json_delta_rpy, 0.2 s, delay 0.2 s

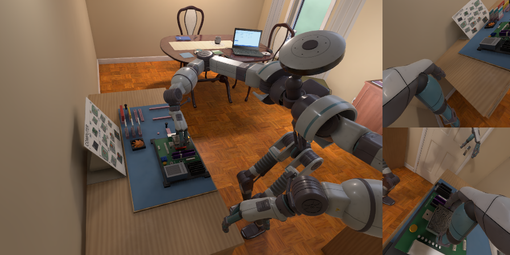R 600 -209 106, 1 0 -100, 0 100 0, 79, tips 22 8 154, 34 107 155, 9 107 154. L 557 415 237, 0 1 -100, -94 34 1, 119, tips 22 14 152, 30 -130 154, 6 -130 154. Base. Camera 918 674 949, -31 -72 -63, -94 33 9

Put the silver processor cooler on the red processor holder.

{"right": {"position": {"x": -1.0, "y": 0.1, "z": -0.3}, "grip": 0.54}}
